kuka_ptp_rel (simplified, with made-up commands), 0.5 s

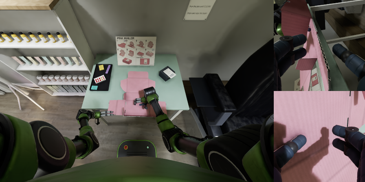R joints -18 7 79 -2 -86 -70, 482 -10 35, 3 61 -79, 2 79 61, 40, tips 0 -29 146, 12 28 147, -12 28 147. L joints 38 5 55 40 -78 -141, 397 228 5, 14 -97 -18, 18 20 -96, 40, tips 0 29 145, 12 -28 146, -12 -28 146. Torso joints 747. Base. Head 0 60. Camera 97 2 936, 50 0 -87, 0 -100 0

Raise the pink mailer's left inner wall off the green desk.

R: GRIP(63.5)
L: PTP_REL {A1 -0.46, A2 -4.94, A3 15.49, A4 -0.81, A5 -7.88, A6 7.11}
L: GRIP(40.3)
